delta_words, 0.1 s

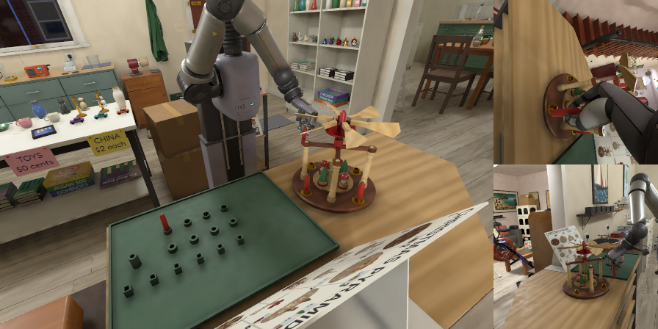R 176 355 734, -14 96 -24, 88 1 -47, 4, tips 12 26 104, 13 48 106, 6 37 58, -8 34 51. Base. Camera 485, -4 54 84, 100 7 0

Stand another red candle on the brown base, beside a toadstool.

R right 13 down 36 near 33 tipaway 0 close 4t500506498i501494498m500500501r500500500 B500500500
